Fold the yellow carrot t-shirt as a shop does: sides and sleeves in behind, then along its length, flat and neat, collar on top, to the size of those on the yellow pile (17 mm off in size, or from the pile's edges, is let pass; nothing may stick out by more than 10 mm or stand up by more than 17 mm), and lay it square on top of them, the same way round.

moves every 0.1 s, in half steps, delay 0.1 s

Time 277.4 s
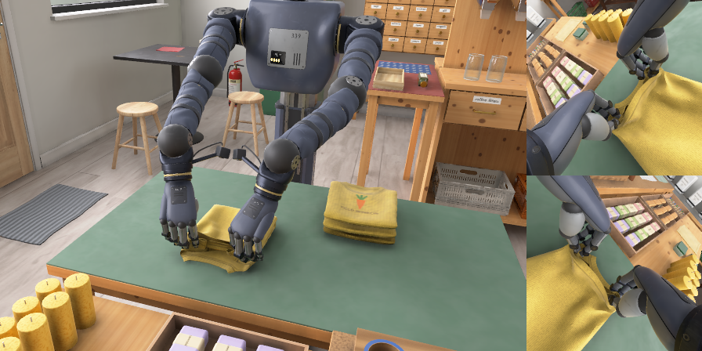C524 R463634457506597521510521403000t517548621i523558626m503554625r487549622l472552609e462560546 L494634448506598521563480575000t514449620i524443626m503443626r487451622l472449610e553565517

hold
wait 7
R499498496496500500500t502521488i497480491m502492496r500501500e470534512 L500498500498500502500t505481490i495519492m501511495l500499500
R500498496490500499500t500507496i498489495m501497498r500505500l500504500e440566529 L500498500493500505500t503495498i496510496m501506497r500496500l500495500
R498500502488500499500t499492502i498498499m501503500r500508500l500507500e444564531 L500500500491500507500t502511503i498502499m501501499r500492500l500492500
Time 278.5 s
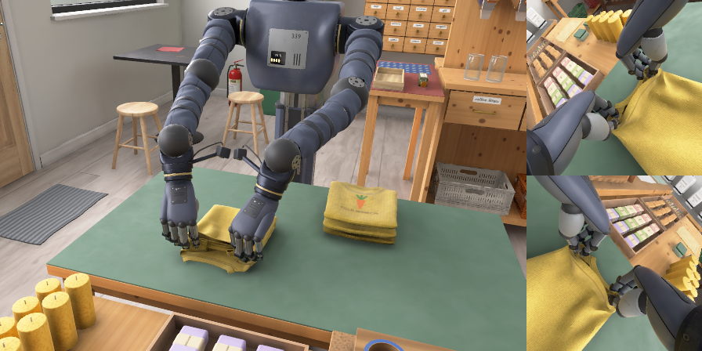C524 R463634457507598519510519402000t517548621i523558626m504554625r487550622l472552609e460563547 L495634448506598520563481575000t512449620i521442626m502442626r487450622l472449610e555565517

R501500504490500499500t498487503i498501499m500505500r500508500 L500500502491500507500t503515504i501500499m502500499
R500498500490500499500t498484503i498502499m500506500r500507500l500506500 L502498500491500509500t503519504i500497499m501498498r500492500l500493500
R500500498488500499500t499488502i499504500r500505500l500506500 L502498500493500509500t503514502r500496500
R500500498488500499500t500494501i500504501m500504501r500504500l500506500 L500498498493500507500t501507501i500495500m500496500r500495500l500495500
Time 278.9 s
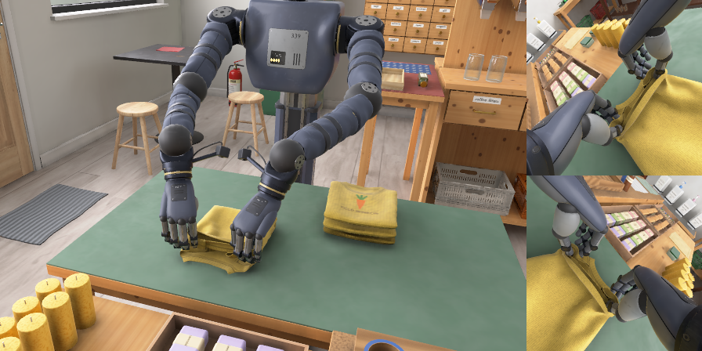C524 R463634456507599511510510401011t515534624i521559625m504560625r487559622l472560609e451573553 L494634448500599513564490576010t515466624i521441625m504441625r487441622l472439610e563569516

R498500500490500499500t500497500i500504500m500504500r500505500l500506500 L498498500491500507500i500496500m500496500r500496500l500495500e525502495
R500498500488500499500m500503500 L498500500491500507500t499501500i500497500m500496500r500496500
R500496500488500499500i500503500m500502500l500503500 L500498498493500507500i500498500r500497500l500497500
R500496500492500499500t500499500l500501500 L500496498495500505500
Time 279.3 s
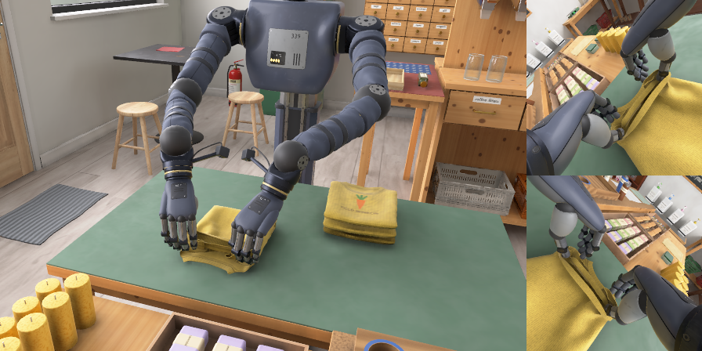C524 R463634456508600504510503401019t515530624i521563625m504564625r487564622l472566609e447579557 L494634447495600507565497576019t516470625i521437625m504437625r487436622l472434610e569570516

R497492496494500499500t500499500m500502500r500501500l500501500 L498492498496500503500t500502500i500498500m500499501r500498500l500498500
R499490496496500498500m500501500 L496488498496500503500m500499500
R499484496496500498500t500498500i500501500m500501500r500502500l500501500 L499484496496500503500m500498500
R498482498496500500500m500501500l500501500 L500482496496500503500m500499500
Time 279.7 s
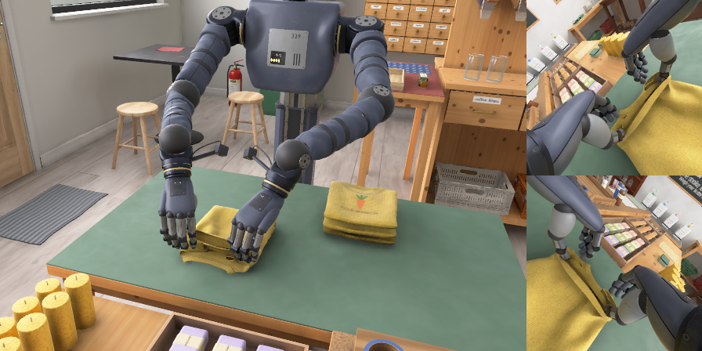C524 R463632455509600499510498401021t515529624i521565625m504566625r487566622l472568609e445580559 L493632446492600504565502576022t515472625i521435625m504435625r487434622l472432610e571570516

R500480498496500501500t500498500i500502500m500502500r500502500l500502500 L500482498498500504500t500502500i500498500m500498500r500498500l500498500
R500480502496500500500 L500480502498500504500m500499500
R500480504494500499500t500498500i500502500m500502500r500502500l500502500 L502478502498500504500t500502500i500498500m500498500r500498500l500498500
R499478506 L503476504496500501500
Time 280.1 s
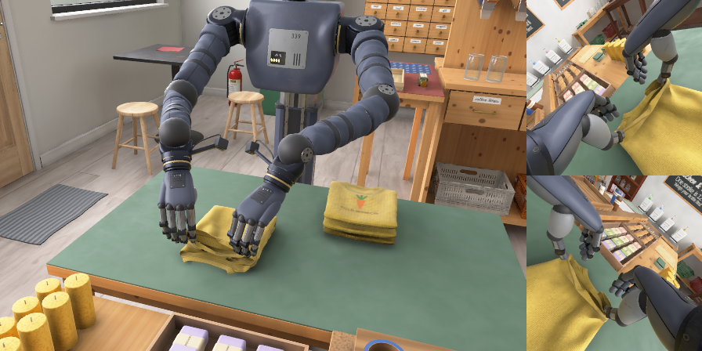C524 R463627455509599495510494401026t515527624i521567626m504567625r487568622l472570609e443580560 L493627446489599501565506576026t515474625i521433625m504433625r487432622l472430610e574569515

R501474506496500500500t500498500i500502500m500502500l500502500 L503474506496500501500t500502500i500498500m500498500r500498500l500498500
R501472508494500499500r500501500 L505472507498500504500i500499500
R501474510 L507474507498500504500
R501484506498500500500 L503482506
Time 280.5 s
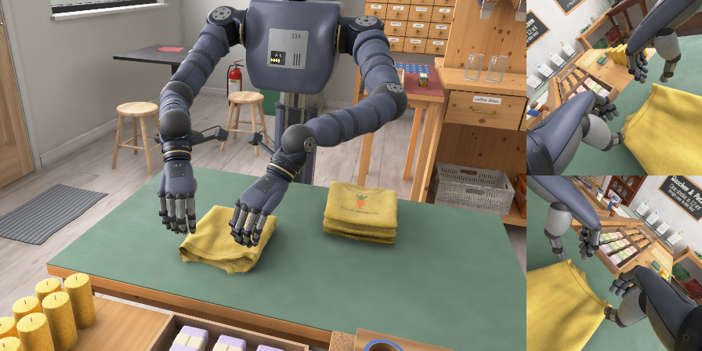C524 R463622456509599491510490401030t514525624i521569626m504569625r487570622l472572609e440582562 L494622447487599498564510576030t515475625i521431625m504431625r487430622l472428610e579568515

R500494502
hold
hold
L500500500
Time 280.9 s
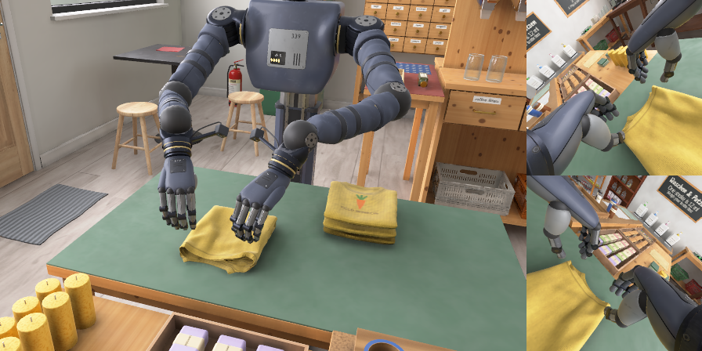C524 R463621457509599491510490401030t514525624i521569626m504570625r487570622l472572609e439582563 L494620447487599498564510576030t515476625i521431625m504431625r487430622l472428610e581568514

R502500502t501499500r500501500l500501500 L502500502t500501500i500499500m500499500
R504500513498500500500e486506512 L504500513498500502500
R507502525496500500500t500498500i500502500m500502500r500501500l500502500 L509502525496500503500t500502500i500498500m500499500r500499500l500498500
R511502538494500499500 L512502536496500503500t500501500m500499500
R514502546492500499500t500497500i500503500m500503500r500502500l500502500 L515502544495500505500t500502500i500498500m500498500r500497500l501497500
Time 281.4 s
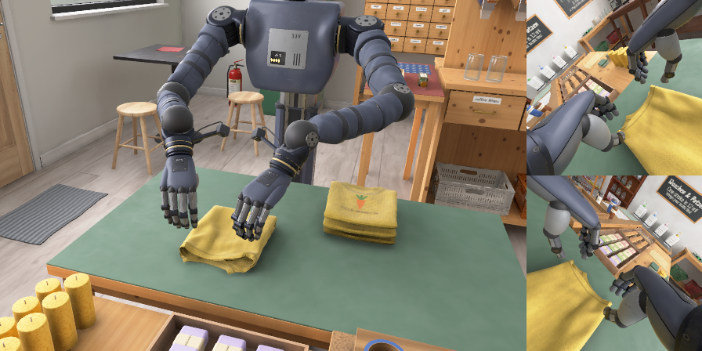C524 R464621459509599489510488401031t515524624i521570626m504570625r487571622l472573609e436584565 L495621450485599496564512576032t515477625i521430625m504430625r487430622l472428610e584569515

R515504554490500499500t500498500 L518504551493500505500e555510513
R521506561490500499500t500497500i500503500m500503500r500503500l500503500 L521506559493500507500t500503500i500497500m500497500r500497500l500497500
R523506571490500499500 L524506569491500507500t500503500
R525504578488500499500t500497500i500503500m500503500r500504500l500504500 L527508576491498507500t500503500i500497500m500497500r500497500l500497500
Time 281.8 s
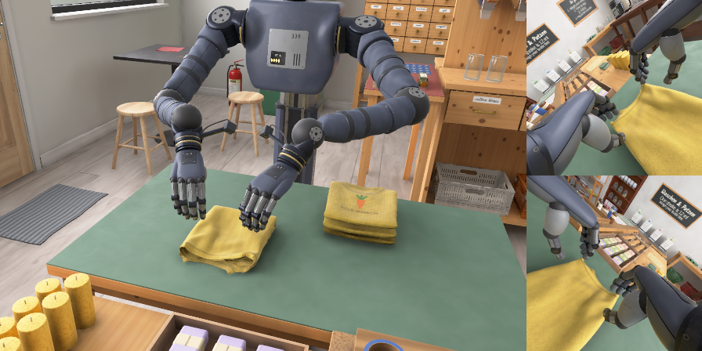C524 R467622470510598482509481402037t515521624i521573626m504573625r487573622l472575609e431592576 L499621460481598491563519575037t515479625i521427625m504427625r487426622l473424610e596572518

R526506580486500498500 L527506576491498509500t500503500
R527506578488500499500t500497500i500503500m500503500r500503500l500503500 L527506576491500509500t500503500i500497500m500497500r500497500l500497500
R523506573490502499500 L526506570491500507500
R520506567490502499500t500497500i500502500m500502500r500502500l500502500 L522506563493500507500t500503500i500497500m500497500r500497500l500498500
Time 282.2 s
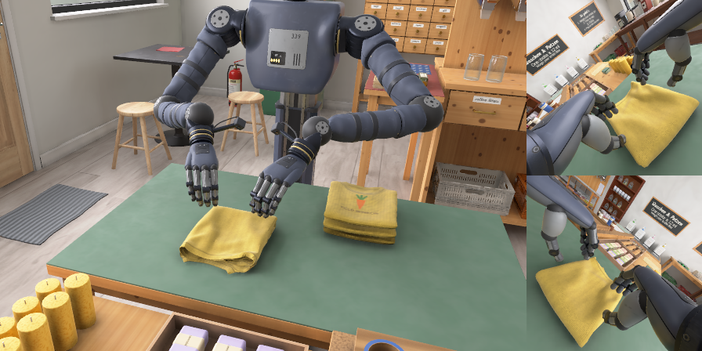C524 R473622487511596472509471405043t515518624i521576626m504577625r487577622l472579609e427601592 L504622477475595483561529574043t515482625i521424625m504424625r487423622l473421610e609579526

R519506557490500499500 L517504555493500507500
R516506546492500499500t500498500i500502500m500501500r500502500l501502500 L514504546495500505500l500498500e527512526
R513504538494500499500 L512504536496500503500e522506519
R510504530i500501500 L511504528
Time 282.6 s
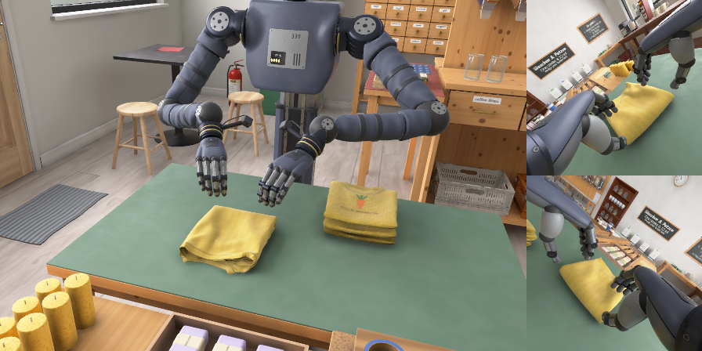C524 R477623500511593465508464407048t515515624i521578626m504579625r487579622l472581609e427607605 L508623489471593478559536572049t514485625i521421625m504421625r487421622l472419610e616583534

R506502517498500500500 L506502517498500502500
hold
hold
hold
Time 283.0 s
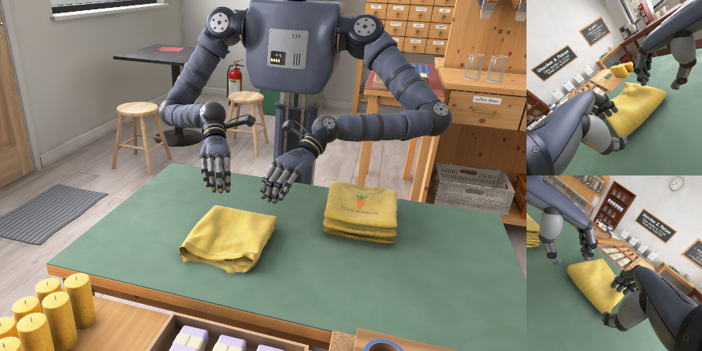C524 R478624504511592463507462408049t515515624i521579626m504579625r487580622l473582609e427608609 L510623493469592476559538572049t514485625i521421625m504421625r487421622l472418610e619585536

hold
hold
R499510496504500500500t501503500i500498500m500499500r500498500l500498500 L497508494502500498500t501499500i500502500m500502500r500502500l500502500
R495518489506500501500t501509499i500495499m500497499r500496500l500496500 L496518487504498497500t501497500i500504500m500504500r500504500
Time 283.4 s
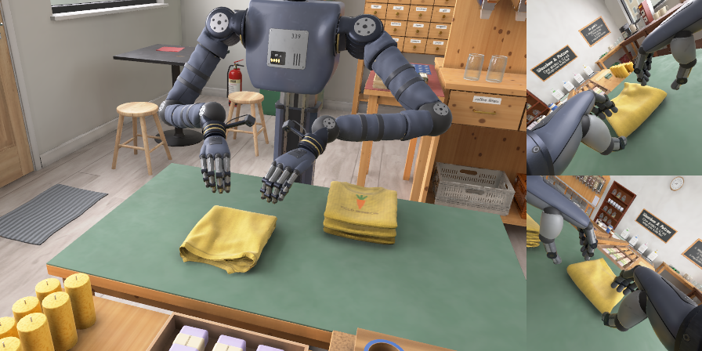C524 R478624504511592464507463408049t515515624i521579626m504579625r487580622l473582609e427608609 L510624492470592477559538572049t515485625i521421625m504421625r487421622l472418610e619584536

R496520485506500501500t500503500i500498500m500499500e498494486 L494520485504498497500t501492499m500502500l500504500
R496518485504502500500t501512498i500494499m500496499r500496500l500496500e498496486 L494518487504500497500t500497500i500503500m500503500r500503500l500501500
R497518490504502499500t500500501i500497500m500497500e501498488 L495518489504500497500t500495499i499504499r500502500l500504500
R499518492506500499500t500505500i500496500m500498500r500496500l500496500e505500491 L497518492504498497500t501487498i499508499m500505499r500504500l500505500
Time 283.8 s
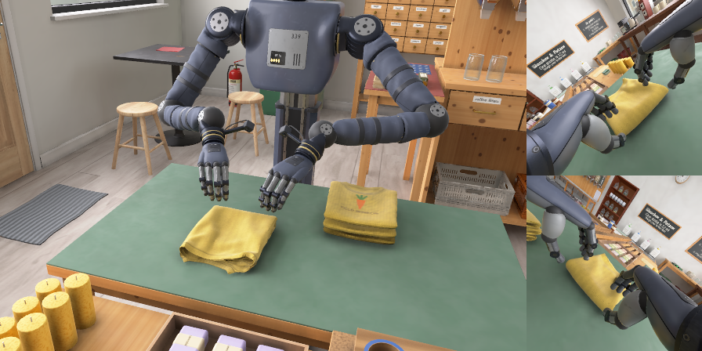C524 R477628501511594467507466406039t515522624i521575625m504576625r487576622l473578609e427607606 L509628490472594479559534573040t516480624i521425625m504424625r487424622l472421610e616585535

R499516494506500501500t501514497i500492499m500495500e505500491 L497516494504498497500t500498500i500501500m500501500
R497516494506502501500t499500500i500500501m500500501 L497516494504500497500t500491498i500505499m500504499
R499516496504502500500t500503500i500498500m500498500l500499500 L497516494502500496500t499505501i500499500m500501500
R499516496504502500500t499492502i500502500m500498500r500499500l500499500 L499516496502498498500t500499500i500501500r500501500l500501500
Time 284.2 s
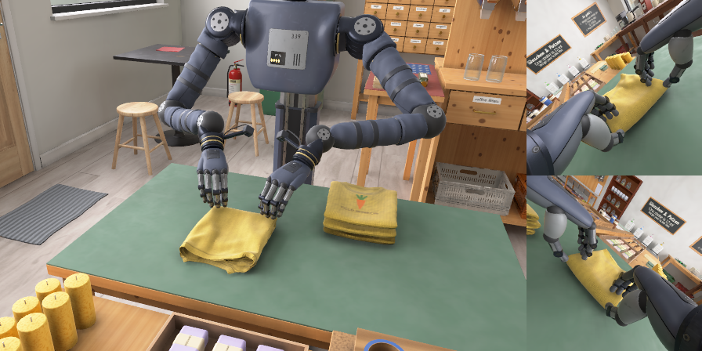C524 R477632500511595471506470405023t516532622i521568625m504572625r487572622l473574609e428607604 L508632488475595482559530575029t516473623i521430625m504428625r487428622l472426610e613585533

R500514498t500495501 L498516498502498498500t499505502i500498501m500500501
R500514498504500500500i500501500l500499500 L498514500502498498500t500503501i500498501m500499501r500502500l500502500
R500516498504500500500l500499500 L498514498502498498500t500498500i500501500m500501500r500505500l500505500
R500514498504502500500t500500501i500499500m500499500r500499500l500499500 L500514498504500499500t500499500i501500500r500502500l500503500
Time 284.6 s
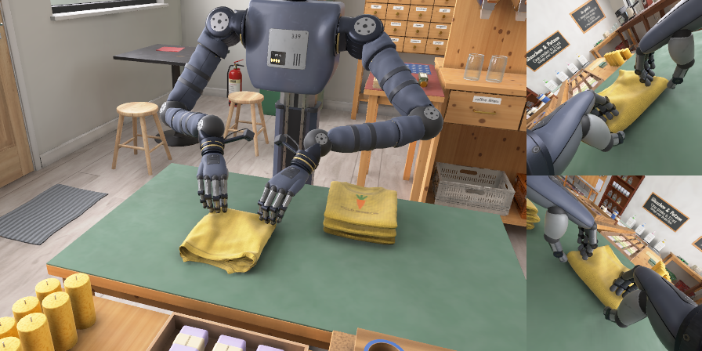C524 R477635499510596474506473404031t515524624i521570625m504570625r487571622l473573609e429608603 L508635488476596484559527576032t515475624i521429625m504429625r487429622l472427610e612587533

R500512498t500504499r500495500l500495500 L500512500504500497500t500501500i500501500m500502500r500499500l500499500
R500512500502502500500t500501500r500499500l500499500 L498510500t500502500
R500508500502500500500 L498508500
R500502500
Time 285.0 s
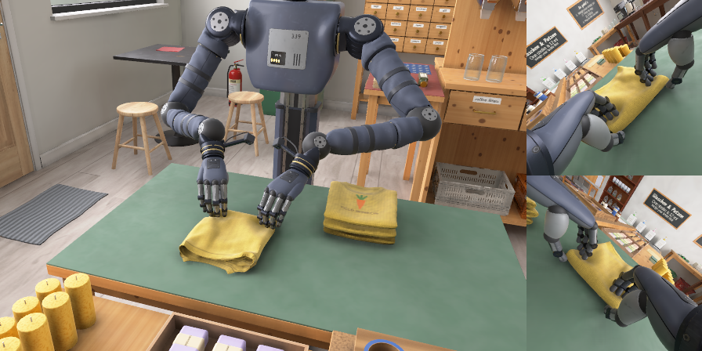C524 R477638499510597476504475403029t515526624i521569625m504570625r487568622l473570609e430608603 L507638487478597486559524577030t515476624i521430625m504430625r487430622l472428610e610587533

Rt500499500
hold
Rt500501500i500498500m500498500r500498500l500499500 Lr500503500l500503500
Rt500506499i500499500m500499500r500496500l500496500 Lt500494499i500503499m500502499r500506500l500506500
Rt500501500i500499500m500498500r500499500l500499500 Lt500498500i500502500m500502500r500501500l500501499
Rt500506499i500498500r500497500l500496500 Lt501493499i500503500m500502500r500503500l500503499
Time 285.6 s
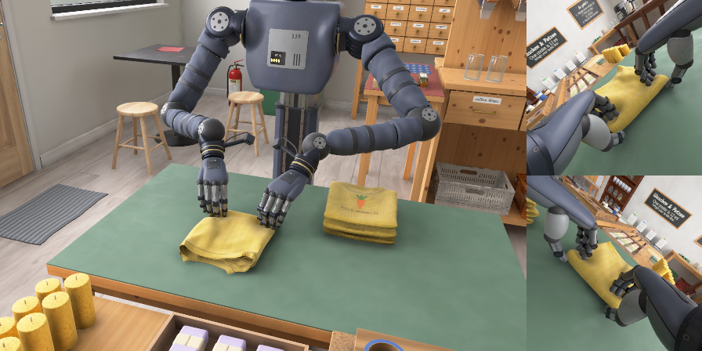C524 R477638499510597476505476403026t515528624i521568625m504569625r487567622l472569609e430608603 L507638487478597486559525577027t515473624i521432625m504431625r487434622l472432610e610587533

Rt501515496i500492499m500496499r500497500 Lt500500501i500501500m500503500r500500499l501500500
R500502500t503526490i500486496m501493497l500497500 Lt500493498i500504499r500504500l500503500
Rt503524491i499486496m501492498r500497500l500497500 L500502500t502481494i500510497m500506498r500504500l500503500
Rt501511496i499492498r500497500l500497500 Lt502476491i500513496m501507497l500503500
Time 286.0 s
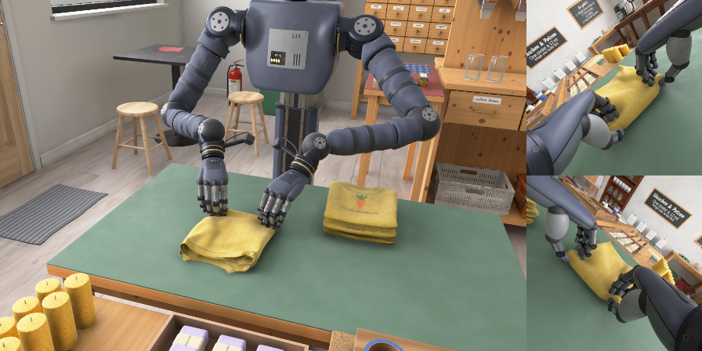C524 R477638499510597476505476403007t516541620i521562624m504565624r487564622l472566609e430608603 L507638487478597486559525577022t515470624i521434625m504434625r487435622l473433609e610587533

Rt500504499i500495499m500497500l500497500 Lt501486495i500508498m500505498l500502500
Rt500501500m500497500r500497499l500497500 Lt500495499m500503500r500502500l500502500
Rt499499501i500496499 Ll500502500
Rt499501500r500498500l500498500 Lt501492497i499508498m500504499r500502500l500503500
Rt500506498i500494499m500496499r500498500 Lt501490496i499509498m500505499r500503500
R500504500t500510496i500493498m500495498 L500502500t501487495i499510497m500506498l500502500
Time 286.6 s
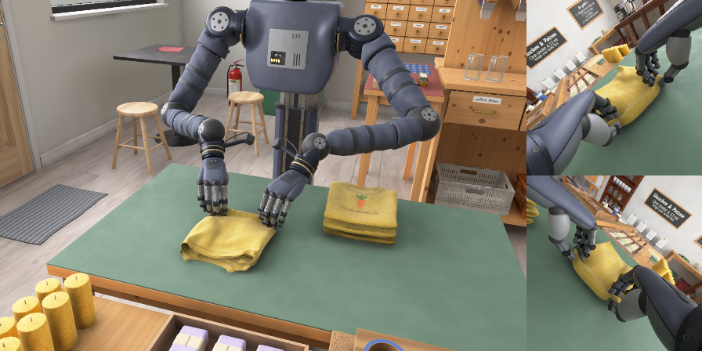C524 R477638499510597476505476403006t517541621i521561624m505563625r487560622l472561609e430608603 L507638487478597486559525577004t516457621i521439624m504438624r487440622l472439609e610587533

Rt502519492i499488496m500492498l500499500 Lt502482492i500513496m501507498
Rr500499500 Lt502483492r500502500l500502500
Rt502521490i499486495m500491497l500499500 Lt502480491i499515495m501508497
R498504500t502522488i500484494m500490496r500498500l500498500 L500504500t502479489i499516494m500509496r500502500l500502500
Rt502523488i500483494 Lt503477488i499517493m500510496
Rt503524487i499482493m500490496r500498500 Lt503476487i499519493m500511496l500501500
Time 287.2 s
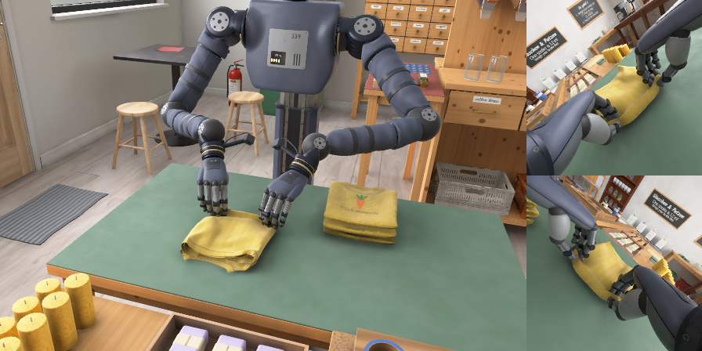C524 R477638498510597476505475403002t517544621i521561625m504561625r487557622l472558609e430608603 L507638487478597486559525577002t516456621i521439625m504439625r487444622l472442609e610587533

Rm501489496l500499500 L500504500r500501500
R498506500t503525487i499481493r500498500 Ll500501500
Lt503475487m501511496r500502500
Rl501499500 Li500519492l500501500
Rt503526486i500480492m500489495r501499500 Lt504474486i500520492l501501500
Rl500499500 Lm500512495
Rr500499500 Ll500501500
Rl500499500
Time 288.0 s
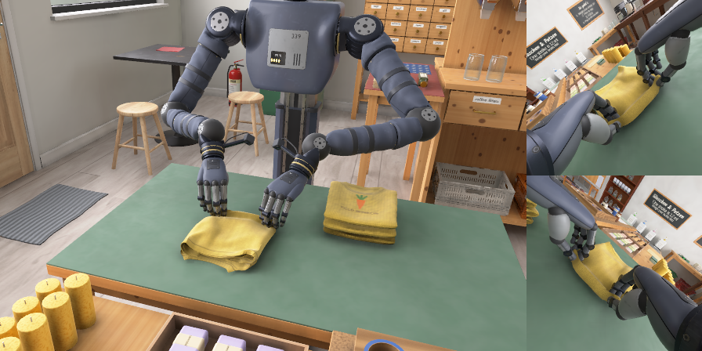C524 R477638498510597476505475403001t517544622i520561625m504560625r488555622l472557609e430608603 L507638487478596486559525577002t516456621i520440625m504440626r487446622l473444609e610587533

hold
Rm500488495
Lr500501500
hold
R498500498 L500500500502498498500
R498492498504502500500 L500492498
R497484496 L499484496502500498500
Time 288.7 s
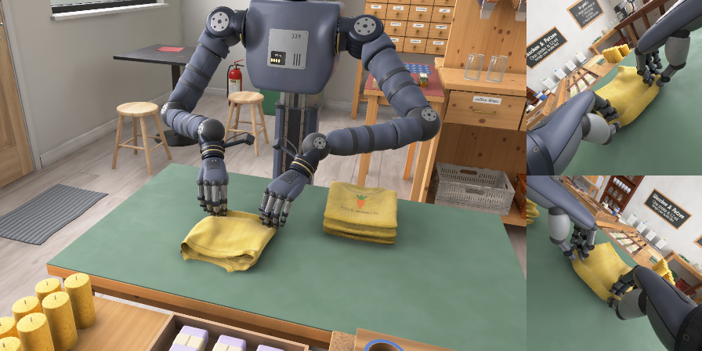C524 R477638498510597476505475403001t517544622i520561625m503560625r487554622l473556609e430608603 L507638487478597486559524577002t516456621i520440625m504440626r487447622l472444609e610587533

R497476494504500500500r500499500 L499476494502500498500i500521492l500501500
R497470492i500479492 L499470494502500496500
R497466492504500500500 L499464492504500497500t503473486m501512495
R497462492504500499500 L499464492e498472480
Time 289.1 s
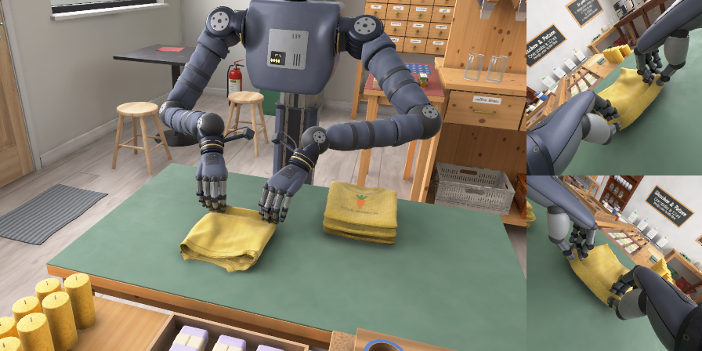C524 R476634497509597479505478403001t517544622i520561625m503559625r487553622l473556609e429606600 L507633486480597488559522578001t516456622i521440626m504441626r487447622l472445609e610585531

R497464492504500499500 L499464492502500498500r500501500e498472482
R497468494504500500500t503527485l500499500 L499468494502500496500i498521491m501513494l500501500e496480485
R499472496504500500500 L499472496504500497500t503472485
R499478496 L498478498
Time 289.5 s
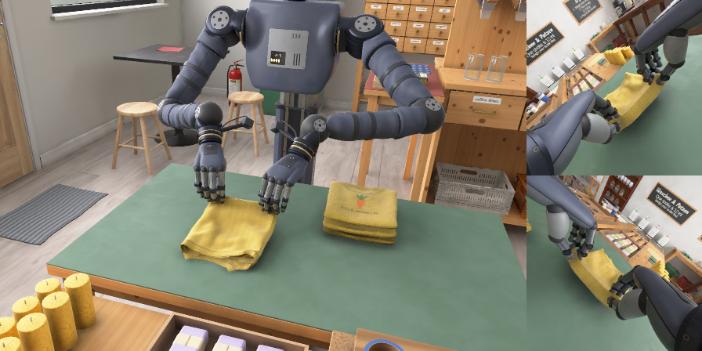C524 R476626496510598482505481402001t517544622i520560626m503559625r487553622l472555609e428604595 L507626485482598490559519578001t516456622i520440626m504440626r487448622l472446609e609580527

R499484496502500500500 L499482496
hold
hold
R500500500
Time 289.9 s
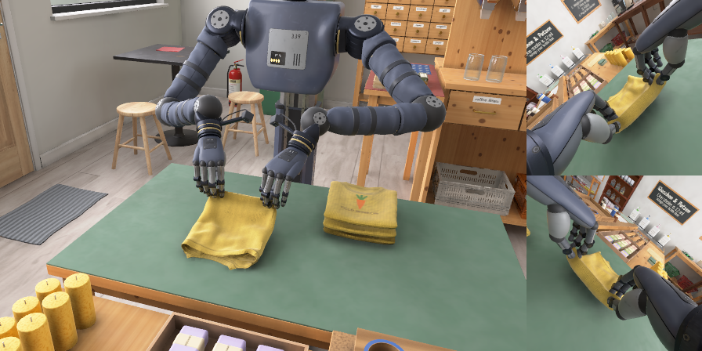C524 R475623495510598483505483402001t517544622i520560626m503559625r487553622l472555609e428602593 L507622484483598491560518578001t515456622i516440626m505441626r487448622l472446609e609578526

hold
R498498500 L500498500
R497488494502500500500 L499488494
R496476487 L496476487502500498500
R496470483502500500500 L496470483
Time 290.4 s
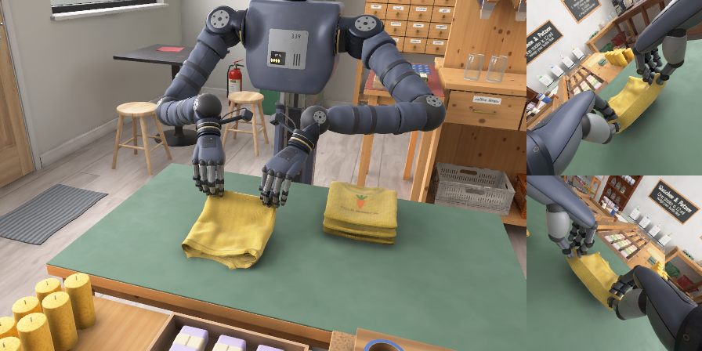C524 R475622494510598484505483402001t517544622i520560626m503559625r487553622l472555609e428602592 L507622484482598491560517578001t515456622i516440626m505441626r487448622l472446609e609578526

R494470483 L496470483502500498500
R494466483504500500500 L496466485502500498500
R494464483 L494462485502500498500
R496460483504500500500 L496460485502500498500
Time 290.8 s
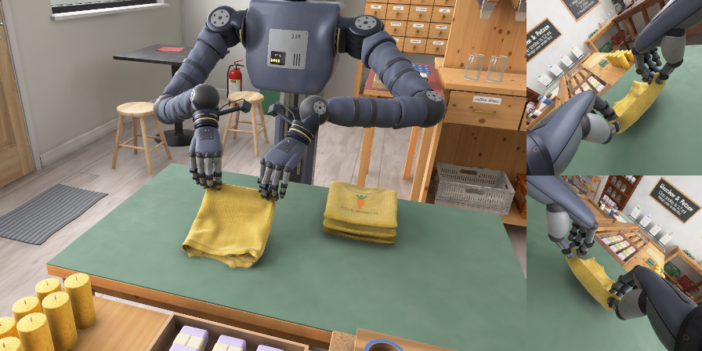C524 R474614490510599486505485401001t517544622i520560626m503559625r487553622l472555609e428599586 L505614480484598493560515579001t515456622i516440626m505441626r487448622l472446609e607574523

R496458485 L496460485502500496500
R496454487504500500500 L496454485502500496500
R495452489504500500500 L495450489502500498500e490470485
R495446489504500500500 L497448492504500499500e492466485
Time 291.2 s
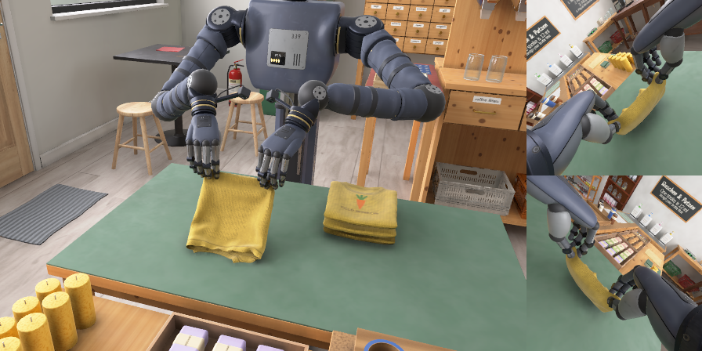C524 R473605487509599489505488401001t517544622i520560626m503559625r487553622l472555609e428594580 L504604477486599495560512579001t515456622i516440626m505441626r487448622l472446609e604569520

R497444490504500500500 L497444492504500497500
R499444492504500500500 L497442492
R499444494504500500500 L499444492502500496500
R499446496504500500500 L501446494504500497500
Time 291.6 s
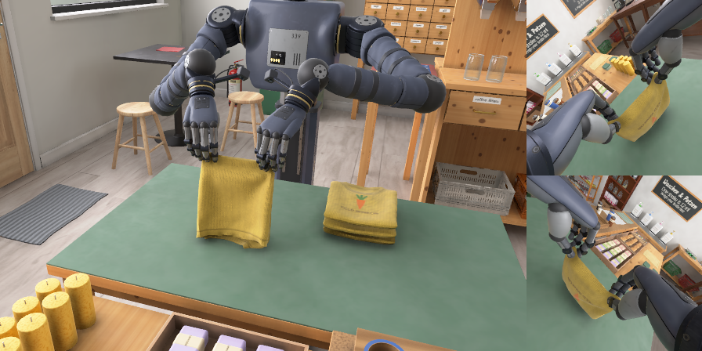C524 R473594485509599491505491401001t517544622i520560626m503559625r487553622l472555609e429588573 L504594475487599498560510579001t515456622i516440626m505441626r487448622l472446609e602563517

R498450498504500500500 L500448498
R500454502504500500500 L500454502502500498500
R501456504 L501458506502500498500
R503460508502500500500 L503462508502500498500
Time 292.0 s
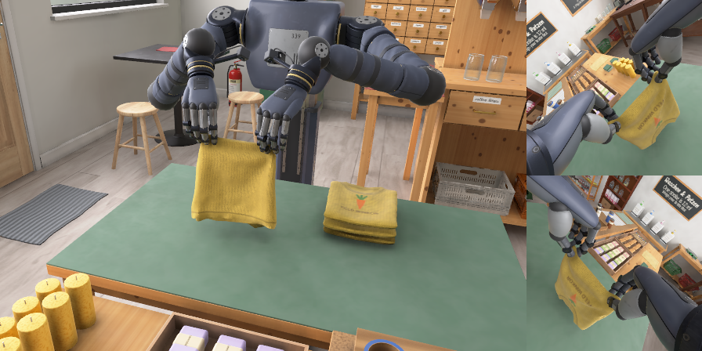C524 R472582485509599494505494400001t517544622i520560626m503559625r487553622l472555609e429581568 L504582475489599500561506579001t515456622i516440625m505441626r487448622l472446609e600557514

R503464510502500500500 L503464508
R503468510502500500500e495478489 L503468510502500498500
R502472512 L504470513
R502474512502500500500 L504474513
